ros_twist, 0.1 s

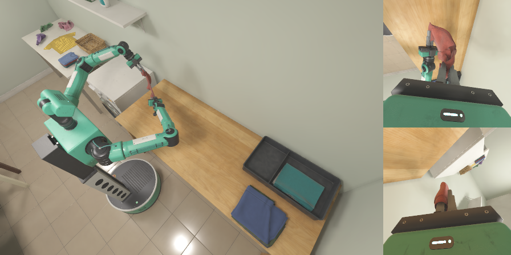R 640 55 239, 29 88 -37, -83 43 36, 4. L 675 94 498, 18 -43 -88, 94 -19 29, 7. Base. Camera 143 -981 1415, 35 41 -84, 66 -75 -8

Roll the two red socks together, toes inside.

right_twist: {linear: {x: -0.003, y: 0.000, z: -0.001}, angular: {x: 0.22, y: 0.56, z: -0.23}}
right_gripper: {position: 0.000}
left_twist: {linear: {x: -0.001, y: -0.014, z: -0.014}, angular: {x: 0.04, y: 0.02, z: 0.04}}
left_gripper: {position: 0.007}
cmd_vel: {linear: {x: 0.000, y: 0.000}, angular: {z: 0.00}}
